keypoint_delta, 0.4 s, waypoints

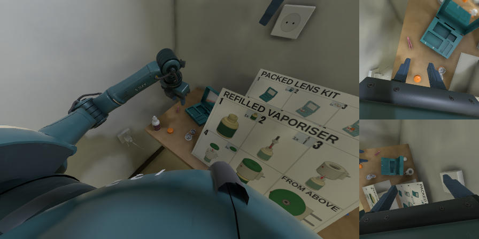R 260 43 445, 3 86 50, 62 -41 67, 110. L -5 364 435, 14 95 29, 79 7 -61, 42. Base. Head 17 49. Camera 506, 0 75 66, 100 0 0

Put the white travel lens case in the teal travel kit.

R500500500 L567582440491502438532510473 B500500500 E500500
